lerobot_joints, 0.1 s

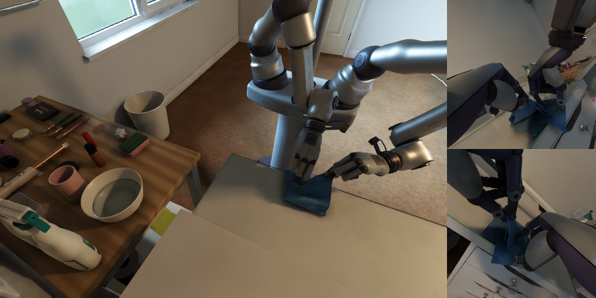R joints -46 63 126 -127 58 159, 437 153 761, 26 -2 -96, 96 11 26, 14, tips 17 26 137, 25 76 138, 5 37 98, -11 31 88. L joints 41 45 143 -80 -75 -13, 435 226 810, 48 -62 -62, -55 34 -77, 0, tips 16 -43 138, 23 -55 138, 5 -36 92, -11 -28 70. Camera 924 191 1358, -56 -40 -73, -54 84 -5
{"right_j1.pos": -45.5, "right_j2.pos": 62.8, "right_j3.pos": 125.6, "right_j4.pos": -127.2, "right_j5.pos": 58.3, "right_j6.pos": 159.3, "right_grip.pos": 13, "right_thumb_x.pos": 16.8, "right_thumb_y.pos": 25.9, "right_thumb_z.pos": 137.0, "right_index_x.pos": 24.7, "right_index_y.pos": 76.1, "right_index_z.pos": 138.1, "right_middle_x.pos": 5.5, "right_middle_y.pos": 36.6, "right_middle_z.pos": 98.3, "right_ring_x.pos": -10.9, "right_ring_y.pos": 30.8, "right_ring_z.pos": 87.9, "left_j1.pos": 40.5, "left_j2.pos": 44.6, "left_j3.pos": 143.3, "left_j4.pos": -80.4, "left_j5.pos": -75.4, "left_j6.pos": -13.0, "left_grip.pos": 0, "left_thumb_x.pos": 16.0, "left_thumb_y.pos": -43.5, "left_thumb_z.pos": 137.9, "left_index_x.pos": 22.7, "left_index_y.pos": -55.1, "left_index_z.pos": 138.0, "left_middle_x.pos": 5.5, "left_middle_y.pos": -36.5, "left_middle_z.pos": 92.2, "left_ring_x.pos": -11.0, "left_ring_y.pos": -27.8, "left_ring_z.pos": 70.4}

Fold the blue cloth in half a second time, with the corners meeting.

{"right_j1.pos": -46.0, "right_j2.pos": 61.6, "right_j3.pos": 122.5, "right_j4.pos": -118.6, "right_j5.pos": 51.2, "right_j6.pos": 153.9, "right_grip.pos": 13, "right_thumb_x.pos": 16.7, "right_thumb_y.pos": 26.0, "right_thumb_z.pos": 137.0, "right_index_x.pos": 24.8, "right_index_y.pos": 76.0, "right_index_z.pos": 138.1, "right_middle_x.pos": 5.5, "right_middle_y.pos": 36.7, "right_middle_z.pos": 98.4, "right_ring_x.pos": -11.0, "right_ring_y.pos": 30.8, "right_ring_z.pos": 88.1, "left_j1.pos": 40.5, "left_j2.pos": 44.6, "left_j3.pos": 143.3, "left_j4.pos": -80.3, "left_j5.pos": -75.4, "left_j6.pos": -13.0, "left_grip.pos": 0, "left_thumb_x.pos": 20.3, "left_thumb_y.pos": -77.9, "left_thumb_z.pos": 122.4, "left_index_x.pos": 19.8, "left_index_y.pos": -25.0, "left_index_z.pos": 121.1, "left_middle_x.pos": 5.5, "left_middle_y.pos": -34.7, "left_middle_z.pos": 87.6, "left_ring_x.pos": -10.9, "left_ring_y.pos": -28.3, "left_ring_z.pos": 70.6}
